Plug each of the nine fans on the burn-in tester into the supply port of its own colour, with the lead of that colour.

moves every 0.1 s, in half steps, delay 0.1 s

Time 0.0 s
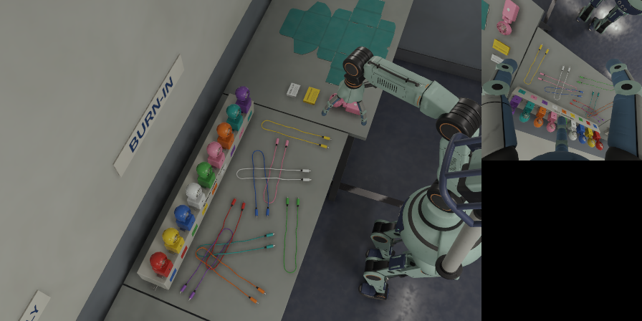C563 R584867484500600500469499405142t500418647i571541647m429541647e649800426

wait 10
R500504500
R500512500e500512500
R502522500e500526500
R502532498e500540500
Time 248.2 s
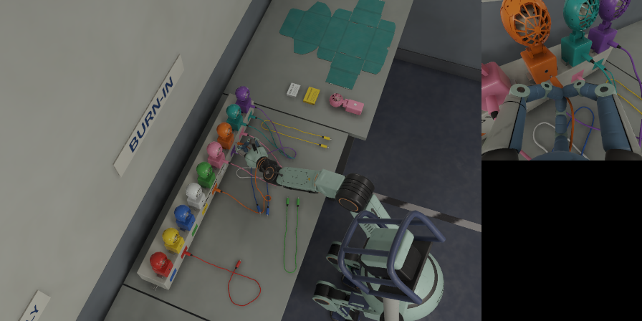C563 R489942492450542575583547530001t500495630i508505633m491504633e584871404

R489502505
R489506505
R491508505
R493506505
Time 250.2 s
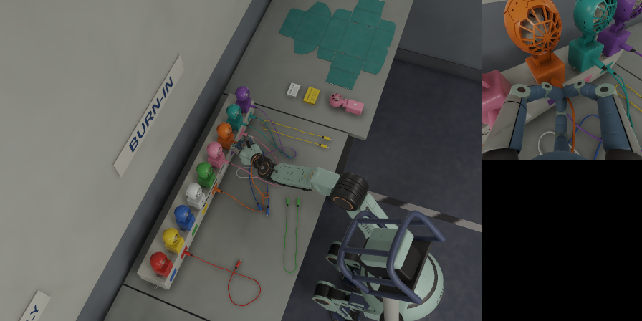C563 R484943494448543574582548530000t500495631i508505633m491504634e581874406

R498500502t500504498m511495492
hold
Rt500505497m512495491
Ri488493491m513494490
R500500500t500506496i488493490
Rt500501498i492496493m508496492
Rt500492501i501501497m499502497
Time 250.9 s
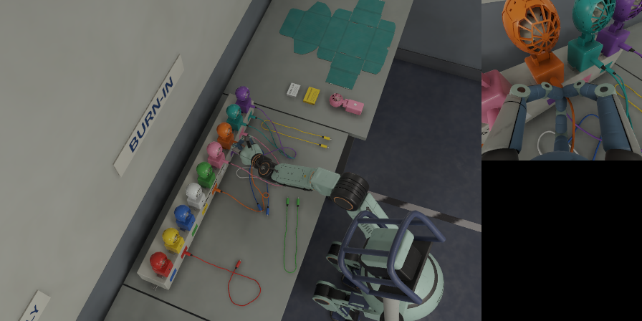C563 R484943494448543574583548530000t500495631i508505633m491504634e581874406

Rt500487502i508505499m493505499
Rt500487502i509506500m492507500
Rm492506501
Rm496503501
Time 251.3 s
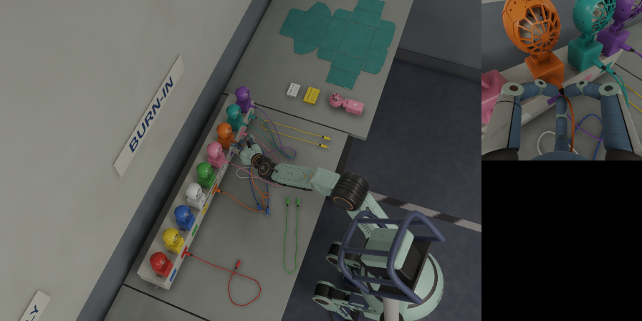C563 R484943494448543574583548530019t500482632i515508632m485508632e581874406

hold
hold
Rm500499500
R502498496
R516492484
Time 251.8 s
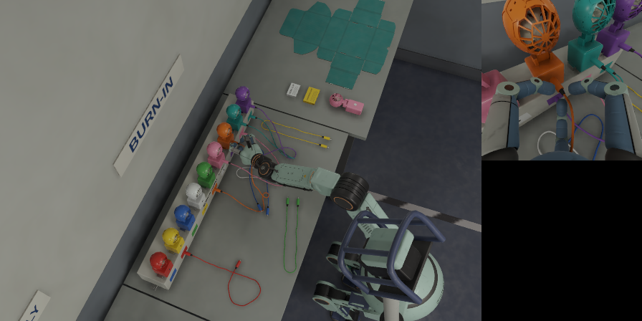C563 R484943494448543574583548530024t500480632i517510632m483510633e581873406

R529484469500502504500
R528480465497512512500
R518482466492520519500
R508486459488524523500
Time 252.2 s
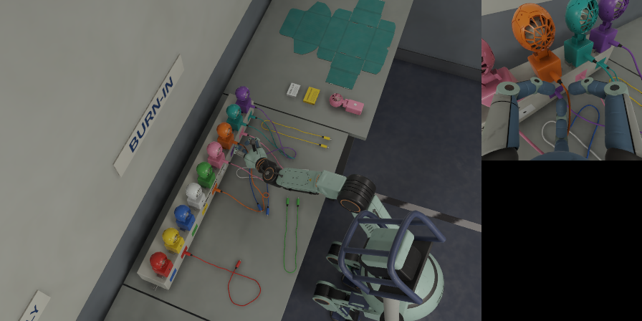C563 R490939486452540578580557520024t500480632i517510632m483509633e586869401

R507490450485526525500
R504494440485526525500
R501496434485524525500
R497500429485524525500
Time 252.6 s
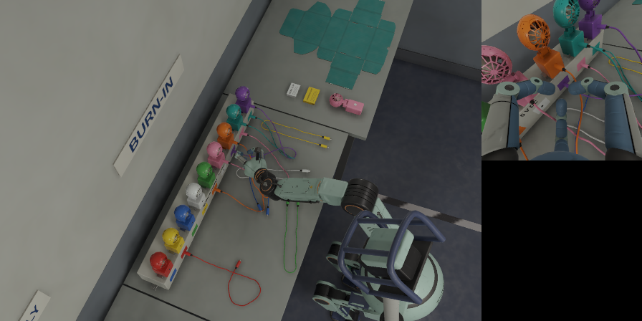C563 R491937473459541582569572499024t500480632i517510632m483509633e587867397

R498502425483524524500
R494504421482524522500
R494506421482526522500
R492508419484526520500
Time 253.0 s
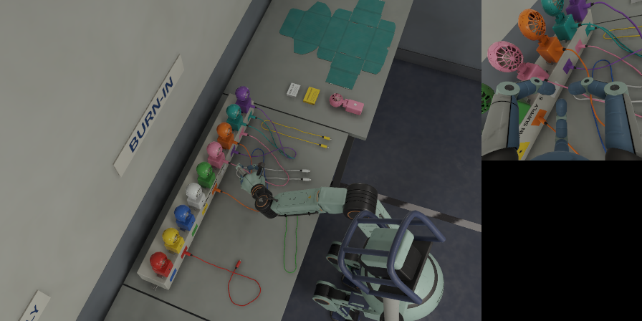C563 R490938455468545583553582477024t500480632i517510632m483509633e586867392

R492508417484526518500
R491510415482526518500
R489512412482528518500
R489512414482530516500
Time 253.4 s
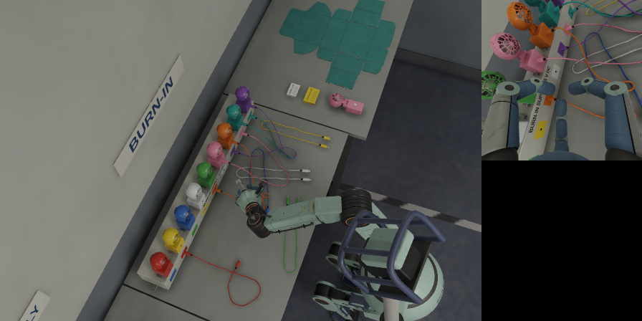C563 R489940439476551583537584459024t500480632i517510632m483509633e581869388

R489514412482530516500
R489516410482530514500
R489518412485530513500
R488518416485532513500
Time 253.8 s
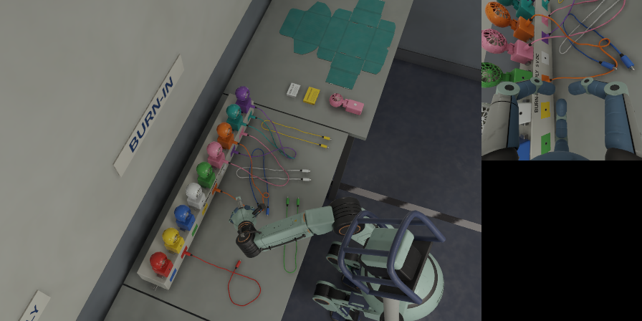C563 R487944419489559580516580443024t500480632i517510632m483509633e573874382

R488518418485532511500
R486520416485534511500
R486522416485534509500
R488524418485532509500
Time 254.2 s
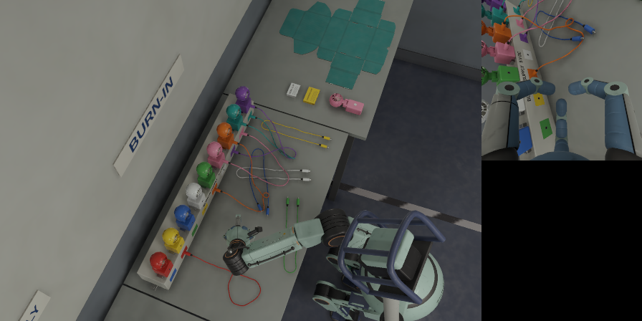C563 R484949398506568573492573432024t500480632i517510632m483509633e563882375

R488526420483534506500
R488528424483534504500
R488532424485534505500
R487536426485534505500
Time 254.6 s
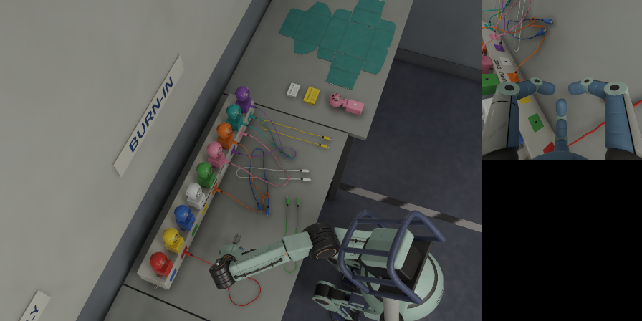C563 R482955381520577561471564429024t500480632i517510632m483509633e554895368

R489542431486532503500
R490548445490522499500
R494550461494512495500
R498532480
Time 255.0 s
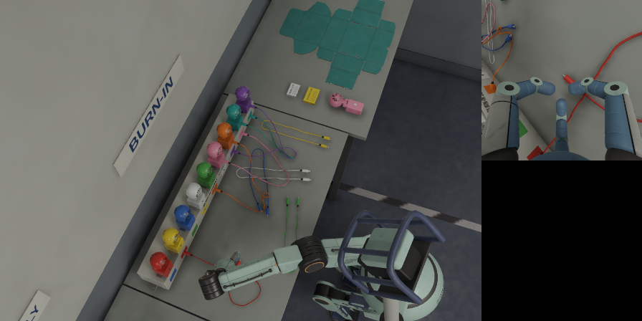C563 R481966370530580553462560430024t500480632i517510632m483509633e546909362

hold
hold
hold
hold
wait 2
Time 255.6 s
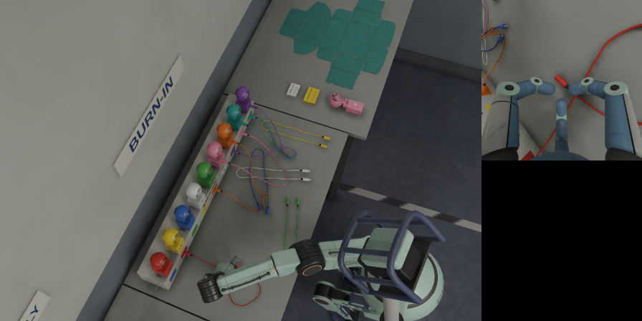C563 R481966370529580553462560430024t500480632i517510632m483509633e545910362

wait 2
R502512504
R505522509
R507522509500500502500
R505518507t500505500i496498500m505498500
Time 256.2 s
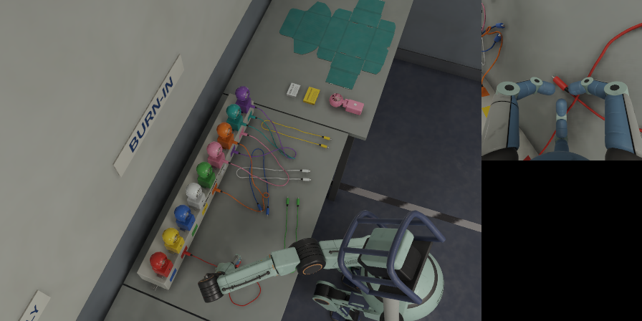C563 R482969371529580553461560430024t500480632i517510632m483509633e546908363

R502516504
R500514502m505498500
R500510500t500504501i496498500m505497500
Ri496499500m505497499
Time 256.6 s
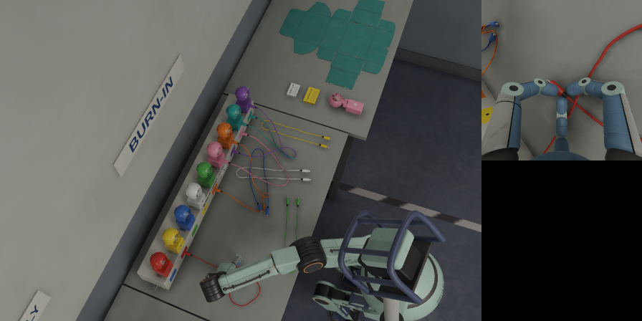C563 R482972371529580552461560430013t500486633i514506632m488506633e546908363

Rt500504500i496499500
Rt500499499i495499500m501500499
Rt500499500i495499500m500501500
R500504502i495499500
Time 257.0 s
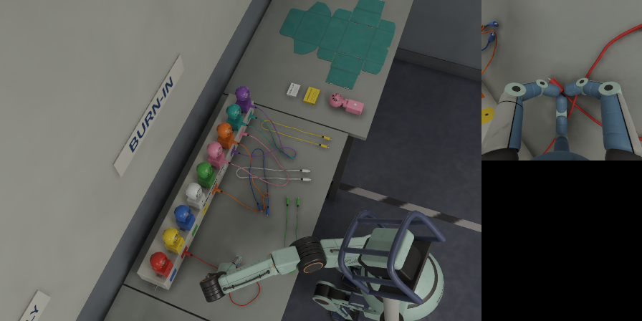C563 R482972371529580552461560430010t500487632i512505633m489505633e546908363

R500502502i495499500
R500500502i495499500
R500494502i494499500
R500488502t500504498i495499497m505497497
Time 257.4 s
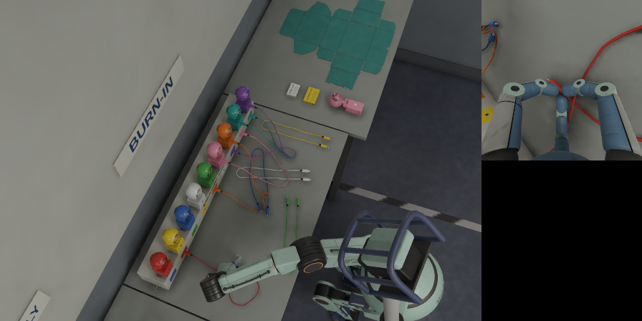C563 R482971371529580552461560430008t500486633i508503633m489506633e546908364

R500482500t500508496i491496493m510494493
R500478498t500511493i488494488m515492489
R500474500t500508495
R500472500i487495490
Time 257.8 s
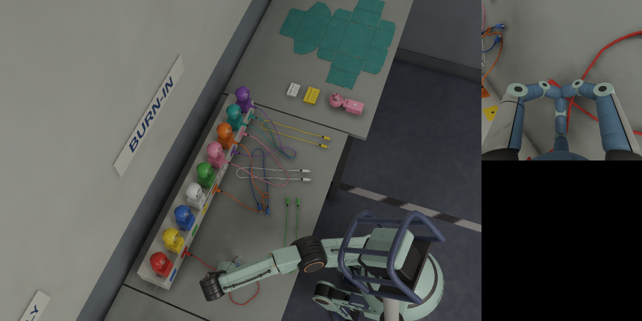C563 R482967371529580552461560430002t500492630i508502632m490503632e547907363

R500478500m514494490
R500484500t500506496
hold
hold
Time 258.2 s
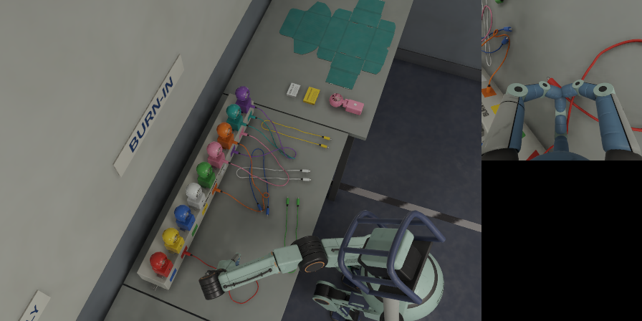C563 R482963371529580552461560430002t500492630i508502632m490503633e547906363

hold
R498490500496490502500
R494480497491480505500
R490472495487474507500
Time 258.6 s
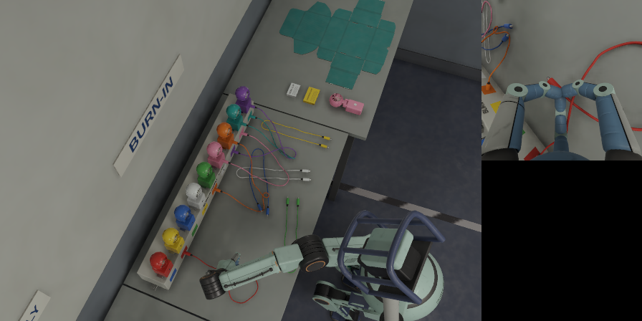C563 R481960371522583551467556424002t500492630i508502632m490503633e549902364

R487474493483470508500
R483476492483466510500
R481478492485466513500
R477480490487468513500
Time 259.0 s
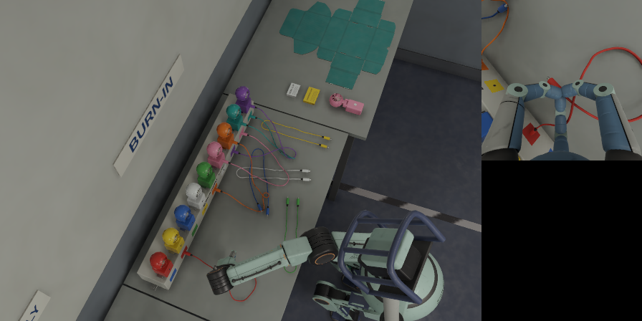C563 R476955369503590544483544412002t500492630i508502632m490503633e556891367

R475482489487468513500
R473482489486466515500
R473484489488468517500
R469484487490468517500
